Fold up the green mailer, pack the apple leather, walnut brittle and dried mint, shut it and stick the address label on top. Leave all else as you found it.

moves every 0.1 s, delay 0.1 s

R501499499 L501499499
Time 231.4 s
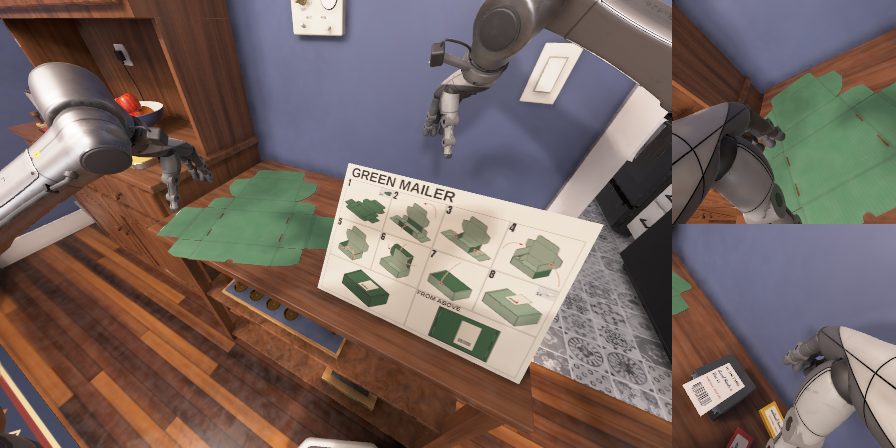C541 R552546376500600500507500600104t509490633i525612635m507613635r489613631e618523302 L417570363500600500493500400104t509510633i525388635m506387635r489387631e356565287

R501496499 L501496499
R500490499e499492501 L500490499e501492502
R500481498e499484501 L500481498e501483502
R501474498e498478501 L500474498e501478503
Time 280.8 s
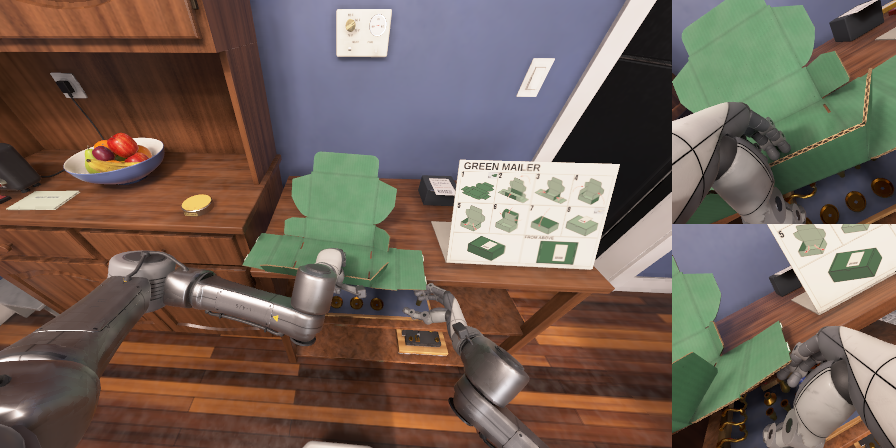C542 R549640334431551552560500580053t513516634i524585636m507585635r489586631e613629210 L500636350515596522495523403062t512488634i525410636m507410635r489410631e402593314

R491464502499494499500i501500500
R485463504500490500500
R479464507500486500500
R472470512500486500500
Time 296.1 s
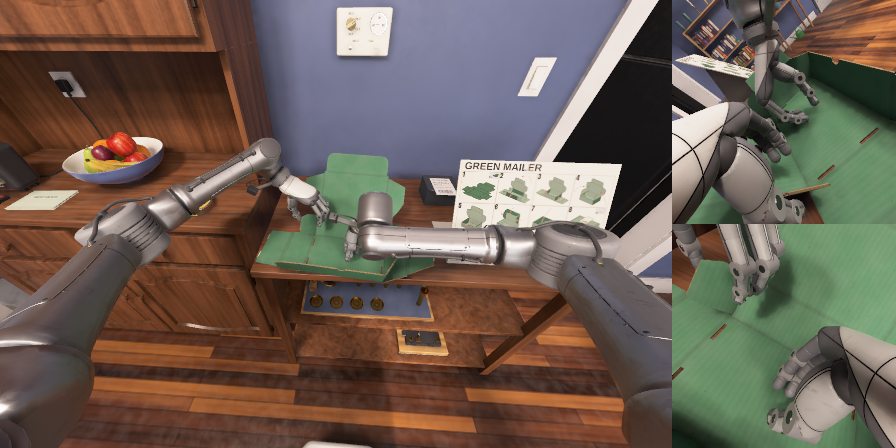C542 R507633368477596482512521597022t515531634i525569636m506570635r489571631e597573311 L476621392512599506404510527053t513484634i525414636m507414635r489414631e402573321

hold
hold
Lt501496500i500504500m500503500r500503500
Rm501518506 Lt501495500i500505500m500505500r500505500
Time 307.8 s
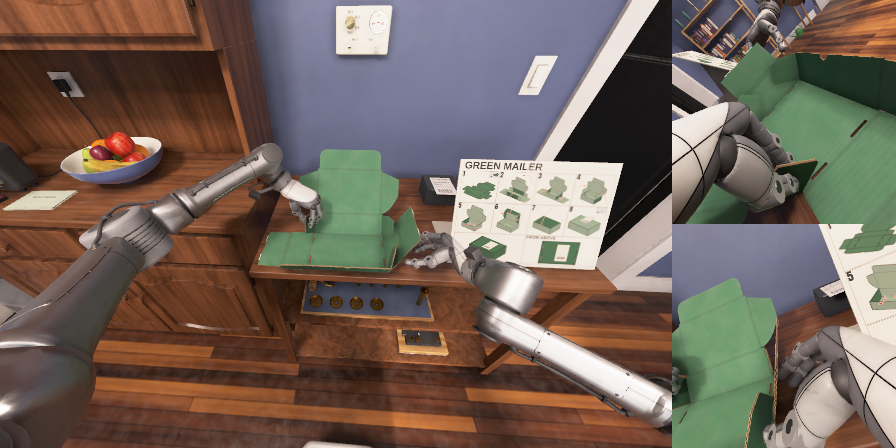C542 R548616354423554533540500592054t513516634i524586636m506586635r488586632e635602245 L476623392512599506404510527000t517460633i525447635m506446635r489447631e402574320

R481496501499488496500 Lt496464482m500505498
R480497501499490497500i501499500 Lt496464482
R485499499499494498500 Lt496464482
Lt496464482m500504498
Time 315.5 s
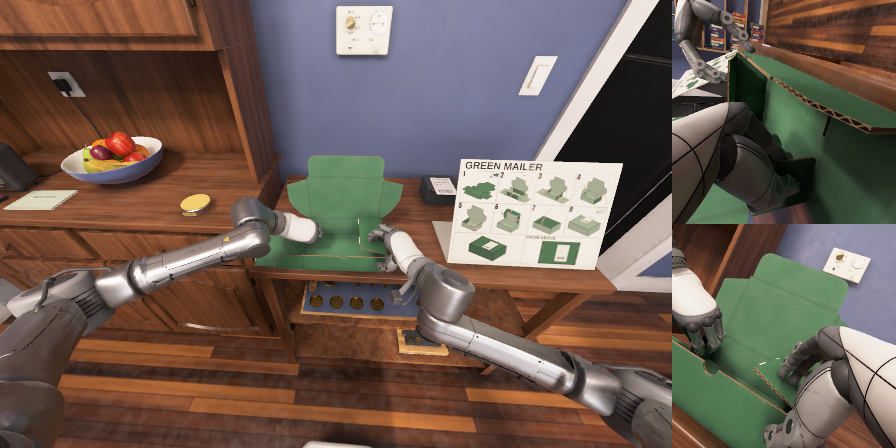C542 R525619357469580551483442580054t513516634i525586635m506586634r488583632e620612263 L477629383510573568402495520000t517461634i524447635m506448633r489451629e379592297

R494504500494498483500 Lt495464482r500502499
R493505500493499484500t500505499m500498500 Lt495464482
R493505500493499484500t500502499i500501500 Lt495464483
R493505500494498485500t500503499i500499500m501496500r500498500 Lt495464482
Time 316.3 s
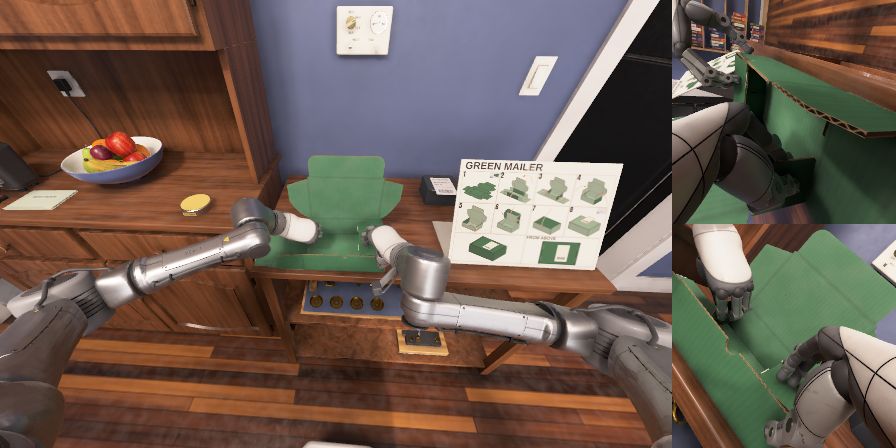C542 R523621358497591541465460585048t513519634i525583635m506584635r488579632e616598283 L477629383510573567402495520000t517461634i524447635m506448633r489451629e379592297

R499504499498499500500m500498500r500499499 Lt495464483m500503499
R500504499497496499500t500499500i500502500m500500501r500503500 Lt495464483
R501504499495494498500t500498500m500501500r500506500 Lt495464483
R503503499495493498500t499494500i500505500m500506500r500511500e505481508 Lt495464482
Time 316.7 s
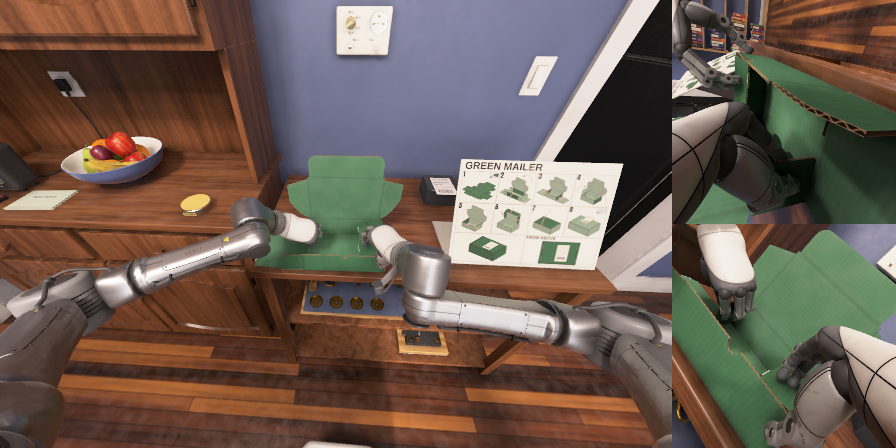C542 R523621358497592539462463585049t513519634i525584635m506584635r488580632e617596284 L477629383510573567402495520000t517461634i524447635m506448634r489451629e379592297

R503503499495493498500t499497500i500501500m500502500r500505500 Lt495464482
R503502499495493498500t499494500i500504500m500505500r500506500 Lt495464482
R502502499495493498500t500498500i500501500r500501500 Lt495464483r500503498
R503502500495493498500t499495500i500505500m501506501r500505500 Lt495464483
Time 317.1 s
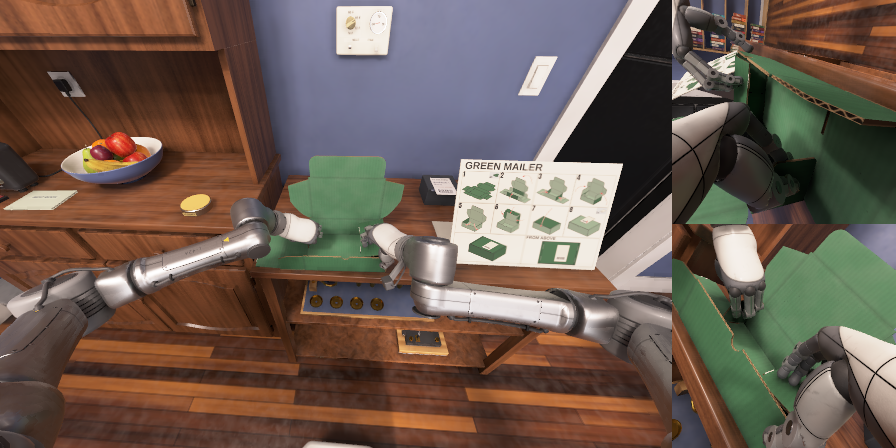C542 R524621357496594534454468583057t513514634i525587635m506588635r488588632e620589285 L477629382510573567402495520000t517461634i524447635m506448634r489450629e379592297

R503501500495493498500t500499500i500502500m501503501r500502500 Lt495464483
R504501501495491500500t499496500i500505500m501506501r500505500 Lt495464483
R504502503496488502500t500499500i500502500m500503501r500502500 Lt495464483
R505502504496487503500t499495500i500505500m500506500r500505500 Lt495464483
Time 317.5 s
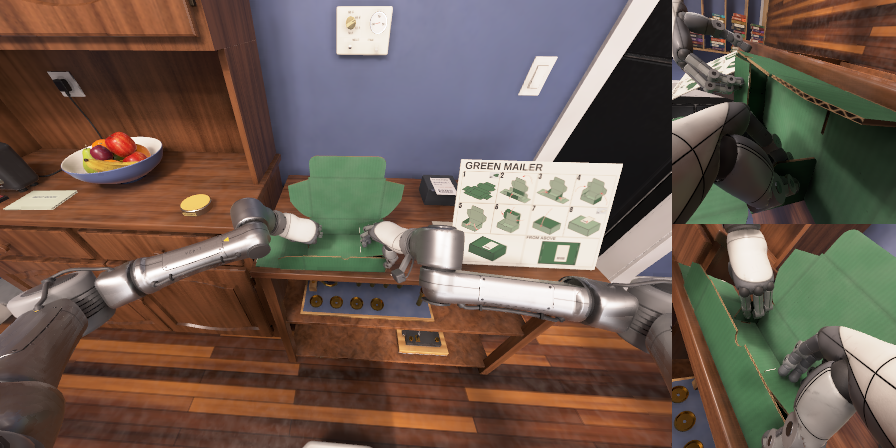C542 R525621358494596526443475578067t512510634i525592635m507594635r488593632e624582285 L477629382510573567402495521000t517461634i524447635m506448634r489450629e379592297

R505502504496487504500t500498500i500502500m499502500r500502500 Lt494464483m500502499
R505502504497487504500t499495500i500504500m500505500r500504500 Lt494464483
R504502504497486504500t500499500i500501500m499500500r501500500 Lt494464483
R503502505497485504500 Lt494464483
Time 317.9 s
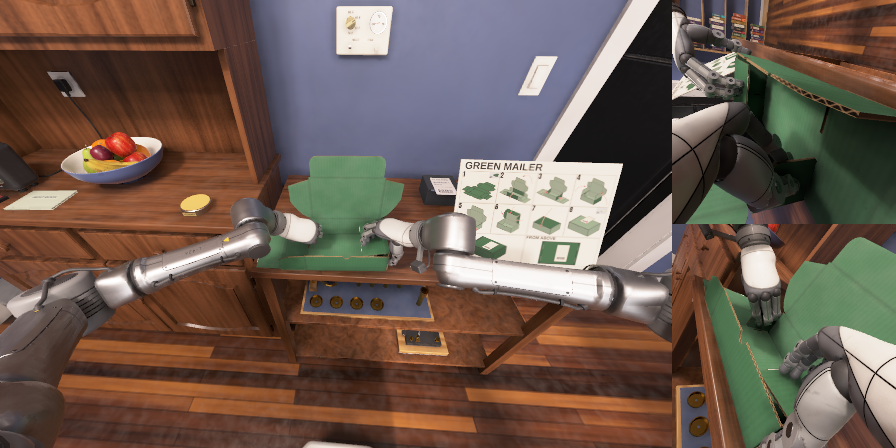C542 R527622360485597520430475567077t511505634i525596635m507600635r488597632e628574284 L477629382510573567402495521000t517461634i524447635m506448634r489450629e379592297

R501502506498485504500i500497500m500498500r500498500 Lt494464483
R499504505498484505500t500501500i500496500m500495500r500497500 Lt494464483
R497504503497484505500i500495500r500496500 Lt494464483
R498502503498487504500i500496500m500495500r500496500e475447533 Lt494464483
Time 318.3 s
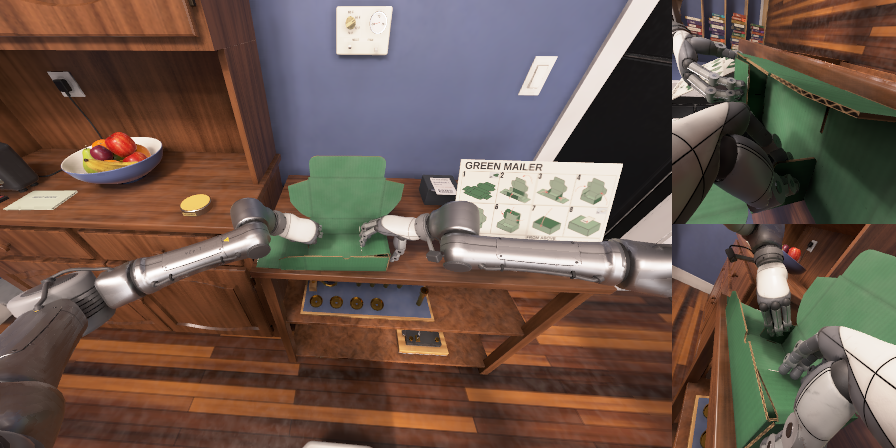C542 R527623362475596513418472550074t511505634i525593635m506597635r489594632e629562287 L477629382510573567402495521000t517461634i524447635m506448634r489450629e379592297

R501500507500491502500m500495500 Lt494464483
R500500505500492501500i500498500m500495500r500497500e477487524 Lt494464483
R497499504500489500500t500509500i500496500m500498500r500499500e483527516 Lt494464483
R497500503500485501500t500509500r500499500e487555511 Lt494465483r500504498
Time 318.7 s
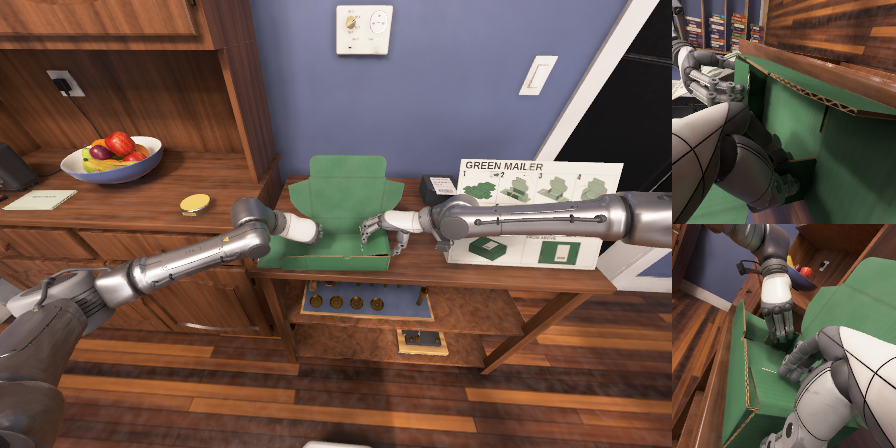C542 R528622366469595509414468540070t511505634i525590635m506593635r489591632e624543294 L477629382510573567402495521000t517461634i524447635m506448634r489450629e379592297

R499503504499483502500t501510500i500495500m500499500r500499500 Lt494465483
R498502506499482503500t500508500m500497500 Lt494464483
R497502506499482502500t500508500i500496500m500496500 Lt494464482
R497502505499483501500t500508500r500499500 Lt494464482
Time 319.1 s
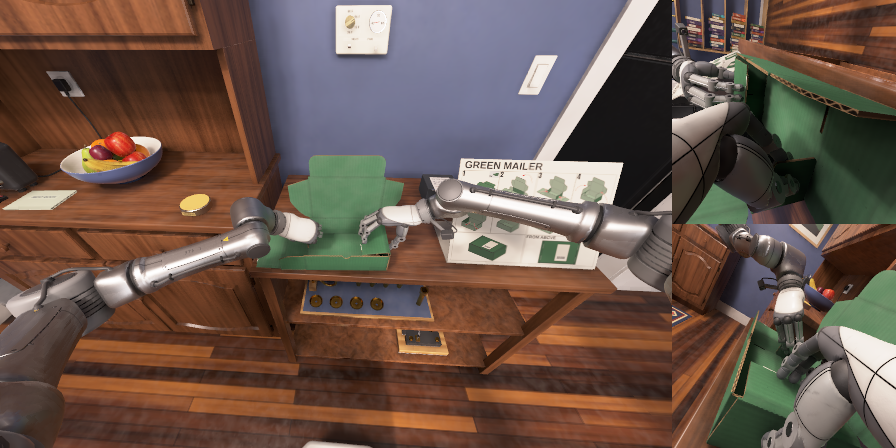C542 R527622369465594501408465516063t512509634i525585636m506591635r489590632e621558296 L477629382510573567402495520000t517461634i524447635m506448634r489450629e379592297

R497503503500488497500t500508500m500499500 Lt494464482
R497504500501495492500t500509500i500499500 Lt494464482
R496505498501499488500t500509500r500499500 Lt494464482
R496506498501500486500t500509500 Lt494464482m500501499
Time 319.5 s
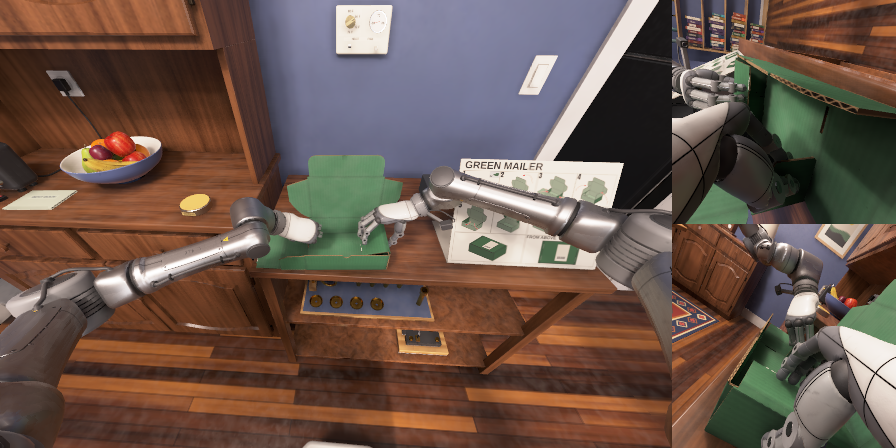C542 R526622370471596497404471504061t512509634i525584635m506589635r489589632e615562300 L477629382510573567402495520000t517461634i524447635m506448634r489451629e379592297

R496506498502499484500t500508500e473488521 Lt494464482
R497507497503499482500t500508500r500499500 Lt494464482
R497507497503499481500t500507500 Lt494464483
R497507498503499480500t499506500i500499500 Lt494464483m500502500r500504498
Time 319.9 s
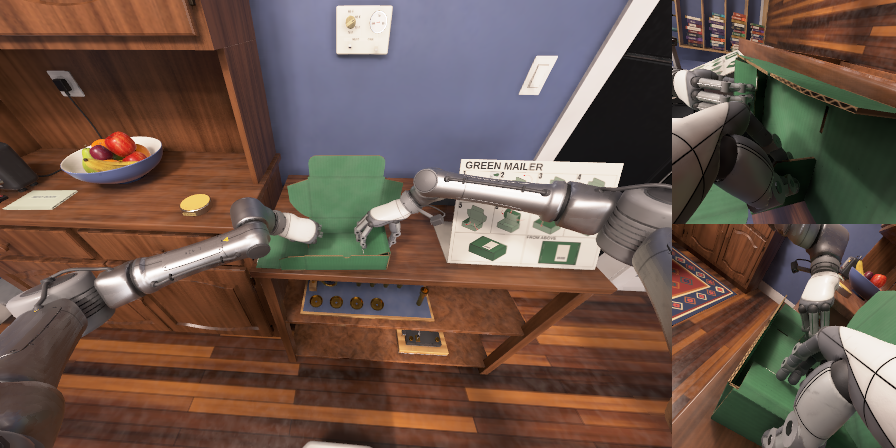C542 R527625370493600499400493502058t512512634i525584635m506589635r489588632e612552304 L477629382510573567402495520000t517461634i524447635m506447634r489451629e379592297

R498507498504499480500t500508499i500496499m500497500r500499500 Lt494464483
R499507497505498480500t500508499 Lt494464483
R499506497505498480500t499509499i500495500m500496500r500498500e464494520 Lt494464482
R499506497504498480500t499510499i500494500m500496500e462493519 Lt494464482
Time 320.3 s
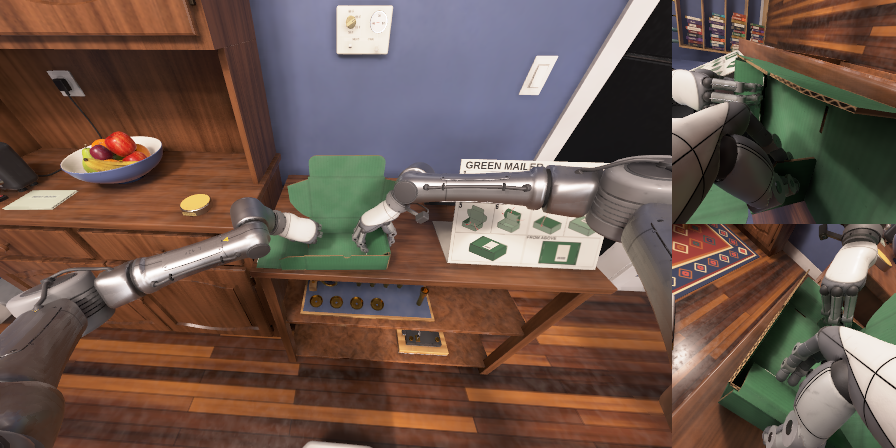C542 R527627370520598504402520500053t513515634i525581635m506586635r489587632e605544309 L477629382510573567402495520000t517461634i524447635m506448634r489451629e379592297

R499504497503498486500t499511499i500494500r500498499e470503515 Lt494464482
Rt499513499i499494499m500496500r500498499e479510511 Lt494464482i493527484m500501499
Rt499514499i499494499r500498500 Lt494464482
Rt499514498i499493499m500496499 Lt494464482
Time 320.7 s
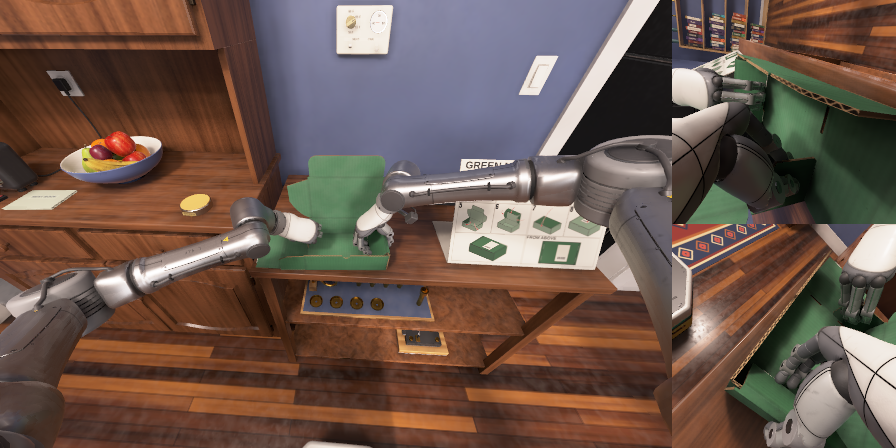C542 R528628369534594507406534499044t513519634i525577635m506582635r489584631e598539312 L477629382510573567402495520000t517461634i524447635m506448634r489451629e379592297

Rt499514498i500493499m500497499r500498500 Lt494464483
Rt498515498r500498500 Lt494464483
Rt499517497i500493499m500496500r500497500 Lt494464483
Rt498518497i500493499m500496500 Lt494464482
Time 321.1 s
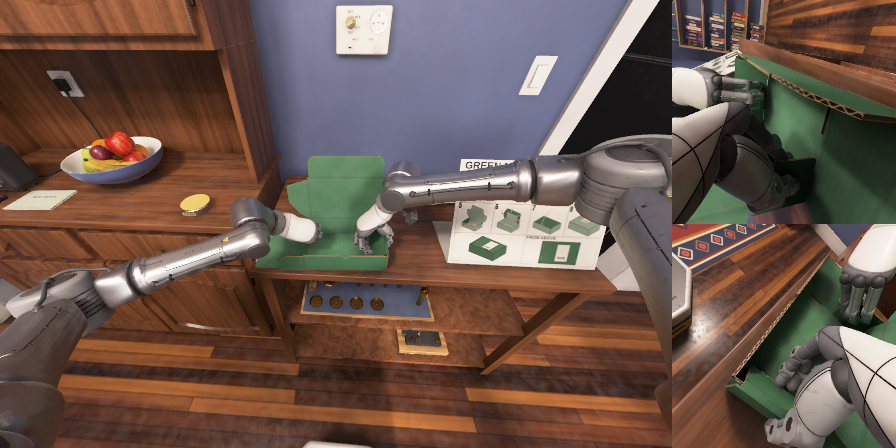C542 R528628370534594508406534499037t514522634i525573635m506578634r489582631e598539312 L477629382510573567402495520000t517461634i525447635m506448634r489451629e379592297

Rt498519496i499492499m500496500r500497500 Lt494464482
Rt498520495i499492498m500496499r500497500 Lt494464482
Rt498522495i499492498m500496499r500497500 Lt494464482
Rt498522494i500492498m500496499r500497499 Lt494464482
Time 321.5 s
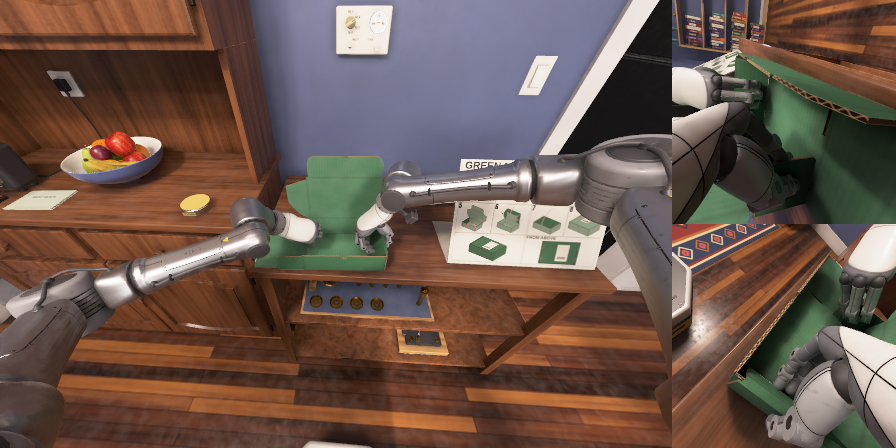C542 R528628370534594508406534499027t515526633i524567634m506573634r489578631e598538312 L476629382510573567402495520000t517461634i525447635m506448634r489452628e379592297

Rt497515496i500497499m500499500 Lt494464482
Rt495509498i500501501m500502501r500499500 Lt496464483i493525486m500507495r500501500
Rt495507498i500503501 Lt496464483
R498503499500501500500t496520495i500496499m500498500r500498500 Lt496464483m500504498
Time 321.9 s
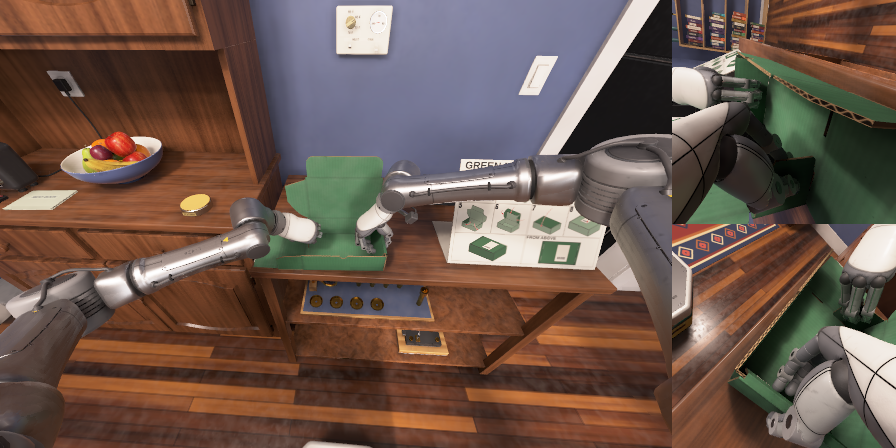C542 R528628370534594508406534499025t515528633i524566634m506572634r489576631e598538312 L476629382510573568402495520000t517461634i525447635m507449633r489452629e379592297

R499505500499501501500t497526492i499491497m500495499r500497500 Lt496464483m499503499r500502499
R499506501498502502500t498529491i499489497m500494499r500497499 Lt496464483
R498506501498502502500t497528491i499489497m500494499r500497500 Lt496464483
R497506501498501502500t497527490m500495499r500497500 Lt496464483
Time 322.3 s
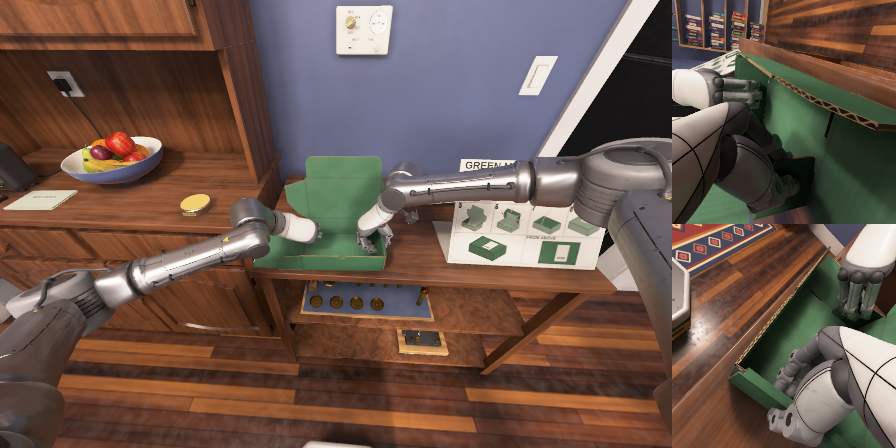C542 R529629370532595505405532501014t516533632i524561633m506567633r489573630e598540312 L476629383510573568402495520000t517461634i525447635m506449633r489453628e379592297

R498506501498501502500t497528489i499492497m500495499 Lt496464483i493526485m500503498
R498507501498502502500t497530488i499491497m500496499r500497500 Lt496464483
R498508502t497531487m500496499r500497499 Lt496464483
R498508502498501502500t497531487i499491497r500497499 Lt496464483
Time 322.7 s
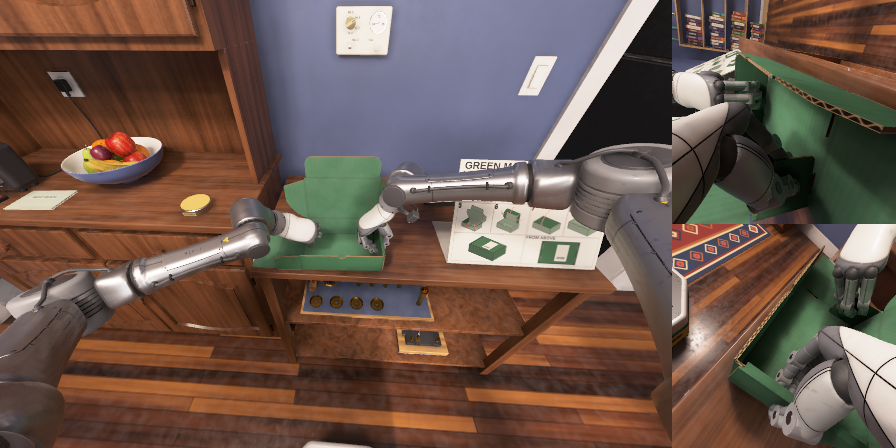C542 R529630371530595502405530502007t516536632i524557632m506561632r489570631e598541312 L476629383510573568402495520000t517461634i524446635m507449633r489453628e379592297

R498508501498501502500t497532486m500497499r500497499 Lt496464483
R498507501499501501500t504534485i497487494 Lt496464483
Rt504535484i497487494m500498499 Lt496464483
Rt504535484i497486494r500498500 Lt496464483
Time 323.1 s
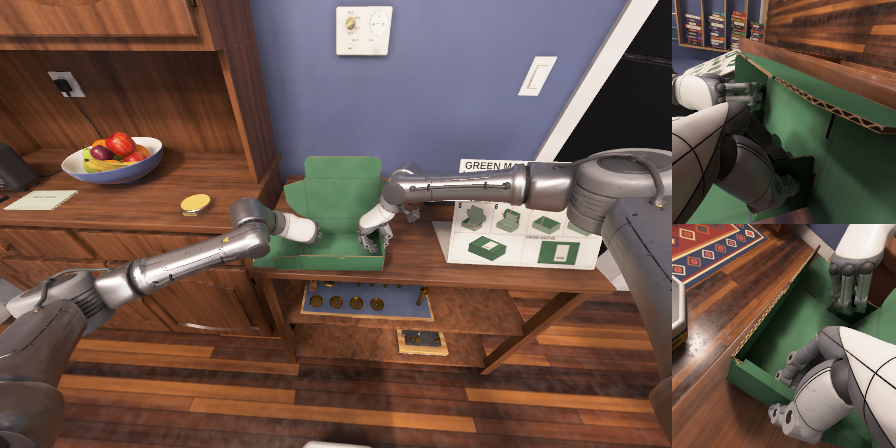C542 R529630372528596499404528503005t516537632i524556632m506558631r489567629e598543313 L476629383510573568402495520000t517461634i524446635m507449633r489453628e379592297

R498507500500500500500t504535484 Lt496464483
R500506500500500504500t504535484 Lt496464483
R502505500500500509500t504535484r500499500 Lt496464483
R504505499501500512500t504535484r500499500 Lt496464483
R505505499501500513500t504534484 Lt496464483
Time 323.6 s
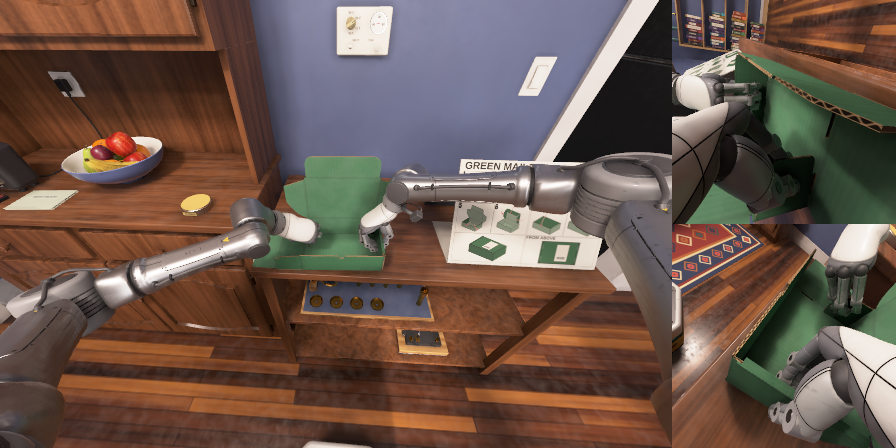C542 R529630372522598499402522503004t516537633i524557633m506558631r489565629e601545311 L476629383510573568402495520000t517461634i524446635m507449633r489453628e379592297

R506505499500500513500t504533484m500497500r500499500 Lt496464483
R506505499500500513500t503532485i497483492m499496499r500499500 Lt496464483
R505505499500500512500t503530485 Lt496464483
R505504499500500511500t503530486m499494497r500498500e496528500 Lt496464483
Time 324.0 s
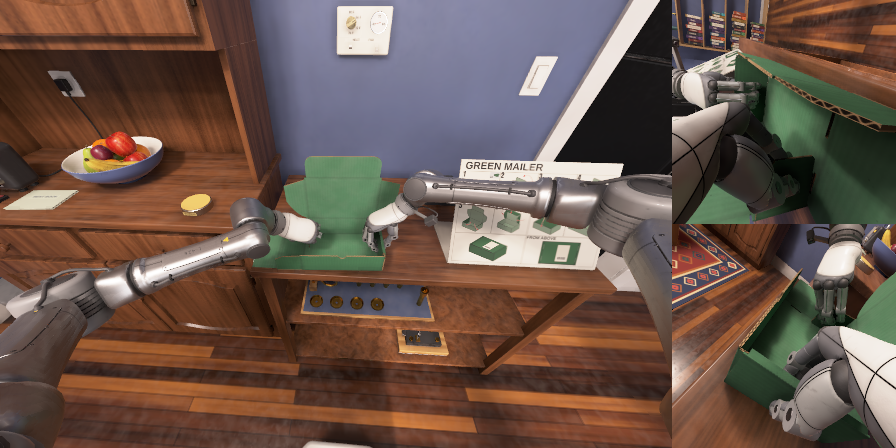C542 R530630372503600500400503503003t517540632i526559634m507560633r489564629e609551306 L476629383510573568402495520000t517461634i524446635m507449633r489453628e379592297

R505504498500500511500t503530486e495528500 Lt496464483
R504503498500500511500t503530486i492482491e493527502 Lt496464483
R502503497500499507500t503530486r500498500e489525505 Lt495464483
R501503497500499503500t503529486i491481490 Lt495464483
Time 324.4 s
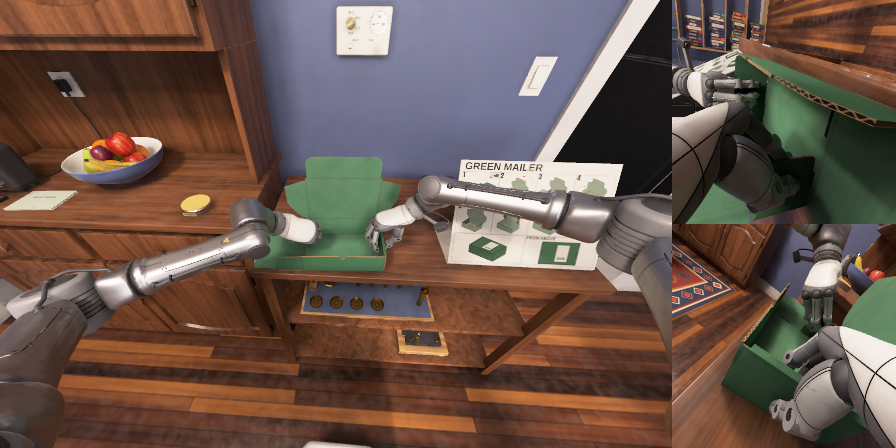C542 R531630372489599501401489503003t517540632i530559634m506561633r489562630e614556302 L477629382510573567402495520000t517461634i524446635m507449633r489453628e379592297

Rt503530486i490480490m500493496 Lt495464483
Rt504529486i492479489r500497499 Lt495464483
Rt503527488i497481491 Lt497469487i494523488
R499504499500500498500t502520492i498486493m500495497r500498500 Lt497487496i498510496m500501499r500501500
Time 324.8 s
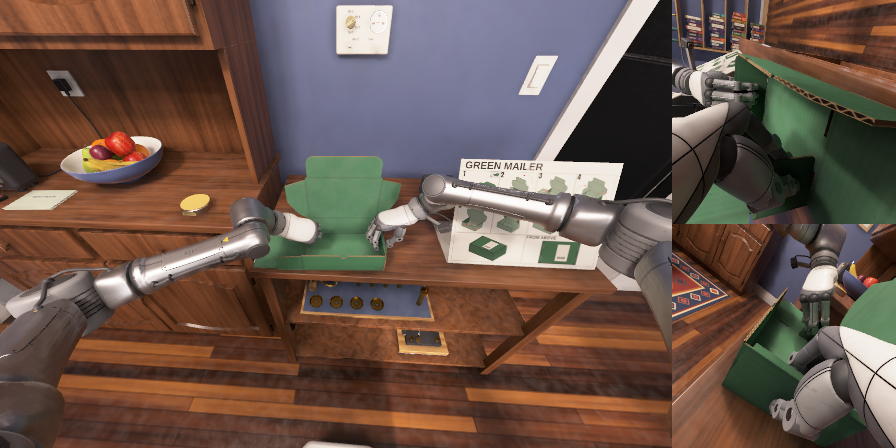C542 R531629372484599501401484503003t517541632i524560634m506561633r489562630e614557302 L477629382510573567402495520000t517461634i524446635m507449633r489453628e379592297

R498505498500500496500t501514495i497489495m500496498r500499500 L502501497t500501500i500499500m500499500r500499500
R498506497500500494500t501510497m500498499 L501486489
R498507498500500494500t500508498i497492497 L499468480m500499500
R499508498499500494500t500506498m500499499 L501461476499498498500t500499499i500499499m500499500r500498500
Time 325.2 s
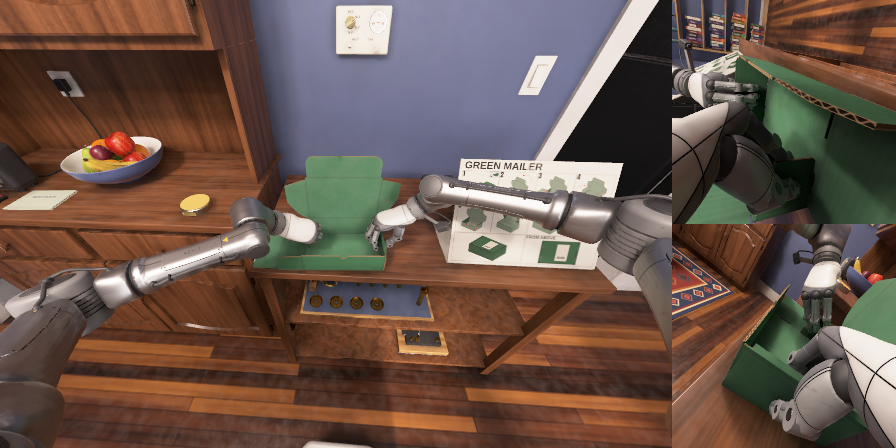C542 R531630372487599501401487503004t517540632i525560634m506561633r489562631e613556303 L477629382510573567402495520001t516464634i525445636m507448633r489453629e378591297

R499509498499500494500t500506499r499500500 L506468477497494495500t500500499i500498500m500497500r500497500
R499507498500500494500t501507498i500496498 L510479481495490491500t500503499i500492500m500492500r500491501
R500506498500500494500t501507498i500497499m501500500 L511486485494488488500t500500499i500494500m500493501r500493500
R500506498500500495500t501509498m501499501 L512491488494487487500t500503500i500492500m500491502r500487501
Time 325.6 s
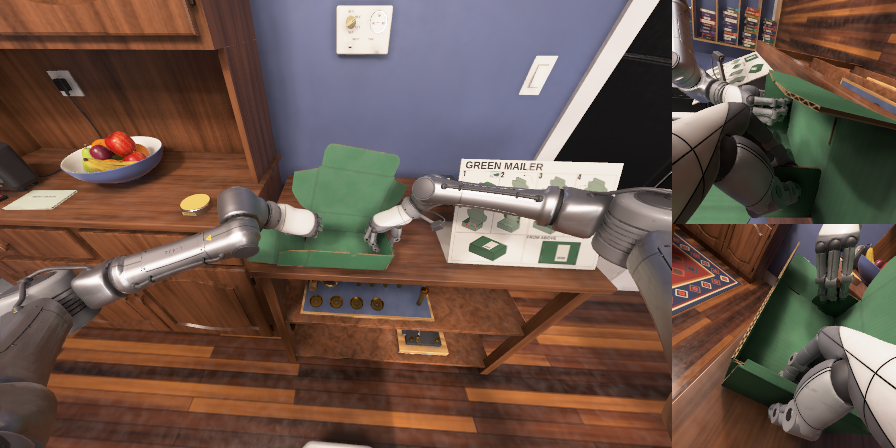C542 R531631372496600500400496502006t516537633i523557633m506561632r488563631e611554305 L478613372510575565401502513007t516467634i525442635m507445633r488447629e376590295

Rt501508498i500496499 L513493488494486488500t499505500i500491500m500490501r500488501
Rt500506499 L514495488494486488500t499509501i500489501m500488501r500488501
Rt500506499i499494498m499498499 L515494488495486487500t499506500i500492500r500491501
Rt500506499m499497499 L515495489495486488500t500502500
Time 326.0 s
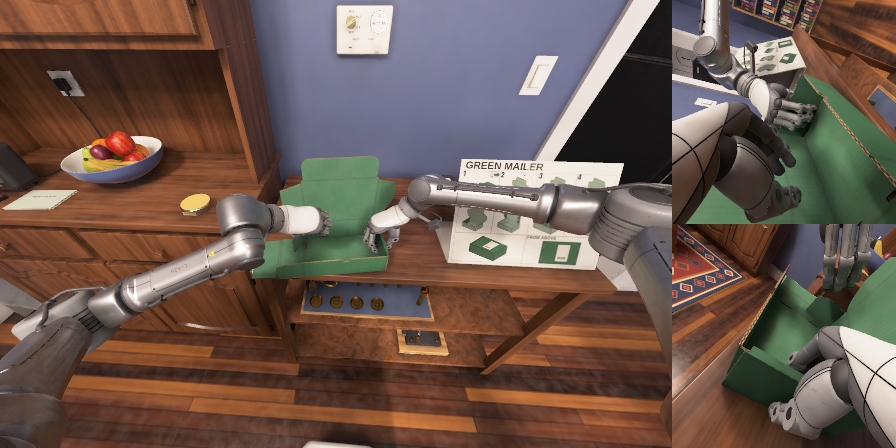C542 R530632372499600500400499502006t517538633i524559634m507562633r488563631e610553306 L483610367512579560402521492024t515472634i525431635m507432635r488432631e381601291

Rt500506498r501499500 L515496489494486488500t500498500m500498500
Rt500507498 L516497490494486488500
L517498490495486488500
L518499491495486488500t500499500
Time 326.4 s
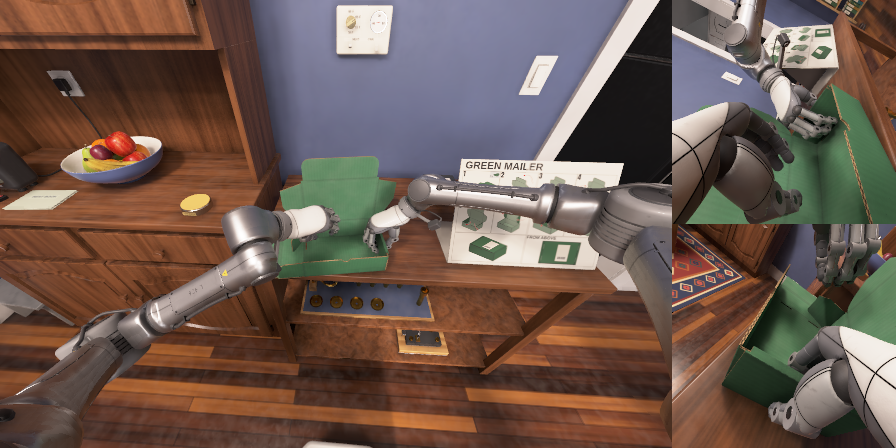C542 R530632372500600500400500502006t517538633i524558634m506561633r489563631e610553306 L489608363515582556411536471030t515473634i525427635m507427635r488427631e392615288

L518500491494486488500
L518501492494486488500
L518502492495486488500
Rt500506499i500495499 L518502493495486488500
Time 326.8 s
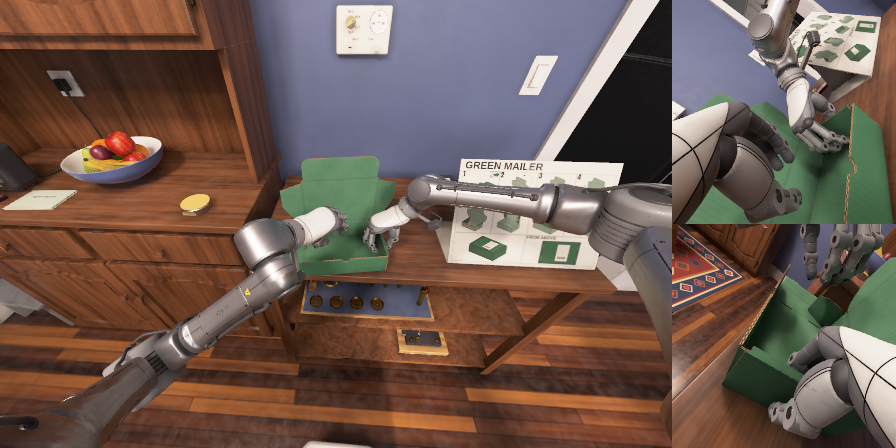C542 R530632372499600500400499502006t517538633i524558634m506561633r489563631e609553306 L495607361518583552425546453029t515472634i525427635m507427635r488427631e407627282

L518502493494486488500
L518502493494486488500
Rt500506498i499494498 L518503493494486488500e530507495
L518503493495486488500e517500503
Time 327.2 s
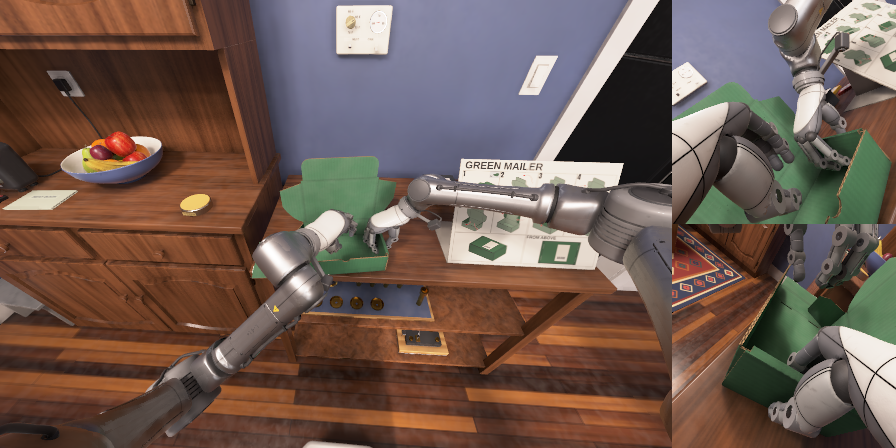C542 R530632372499600500400499502006t516538634i525559635m506561633r489563631e609553306 L503608358524584548448553433029t515472634i525427635m507427635r488427631e425636275

L517503494495486488500e511497508
L517503494494487488500e511496510
L517502493494487488500e512495512
L518502493494486488500e512494513
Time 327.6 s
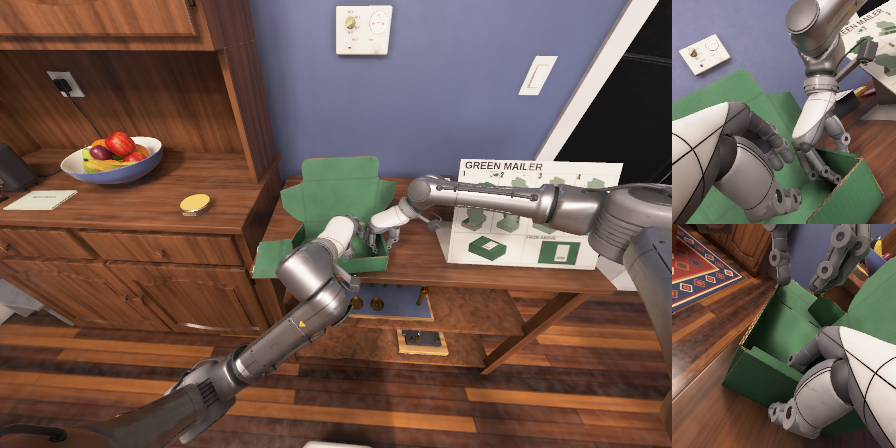C542 R530632372499600500400499502006t516537634i524558634m506561633r489563631e609553306 L510609356530583547473554420029t515472634i525427635m507427635r488427631e431637275

L518504493494486488500e511493515
L526509495496490491500e507488521
L535517496498495496500e502483530
L529523502e495482531
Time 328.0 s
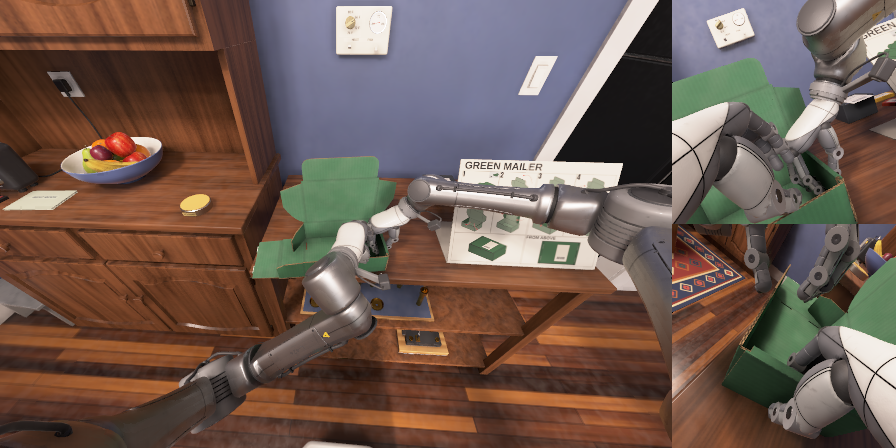C542 R530632372499600500400499502006t516537634i524558634m506561633r489563631e609553306 L519610353535582546497550414029t515472634i525427635m507427635r488427631e436636278

L516525508e489484525
L505520506e488490515
L500514500e492496506
L499511496e494499501
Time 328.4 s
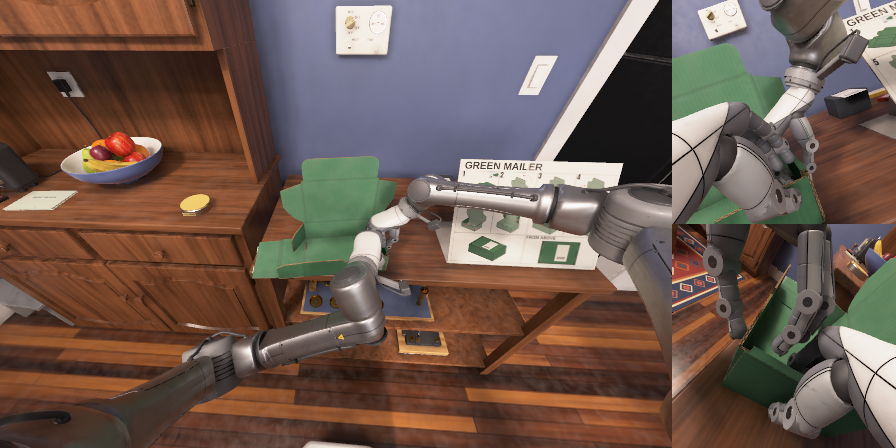C542 R530632372499600500400499502006t516537634i524558634m506561633r489563631e609553306 L527619356534582546499550413029t515472634i525427635m507427635r488427631e433631286

L498512496
L498515497
L499517497i499506500
R501503498t500508498i499494498m500497498 L499519498498500501500i498509499
